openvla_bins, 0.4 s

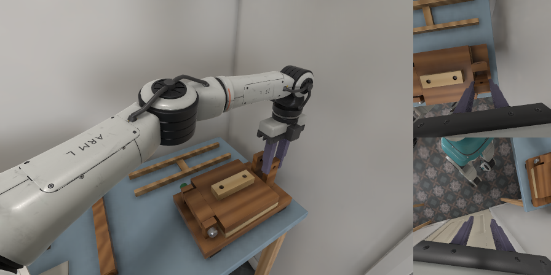R 356 156 128, 0 83 56, -11 -56 82, 50. L 198 87 575, 0 83 56, 86 -29 42, 39. Base. Camera 529, 0 -83 -56

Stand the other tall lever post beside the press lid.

128 128 128 128 128 128 100 128 135 133 128 128 128 58 128 128 128
